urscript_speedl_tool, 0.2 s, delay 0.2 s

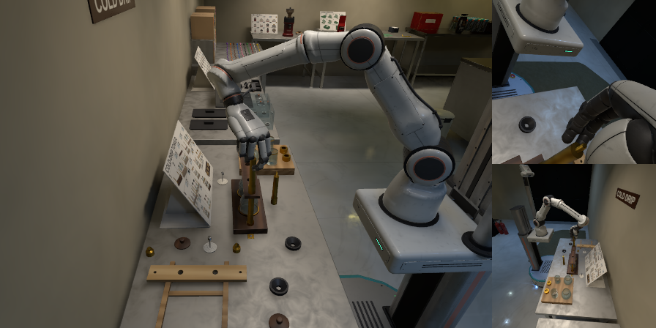R 38 535 883, 0 100 0, 64 0 -77, 30, tips 21 41 177, 34 92 178, 9 92 178, -14 57 90, -30 56 83. Base. Camera 840, 2 53 85, 100 -3 0

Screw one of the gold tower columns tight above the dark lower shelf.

speedl(in_tool([-0.005, -0.004, 0.003, 0.05, 0.01, -1.78]), a=5)
rq_move(199)
set_thumb([0.000, 0.000, 0.000])
set_index([0.000, 0.000, 0.000])
set_middle([0.000, 0.000, 0.000])
set_ring([0.000, 0.000, 0.000])
set_little([0.000, 0.000, 0.000])
set_base([0.000, 0.000, 0.00])
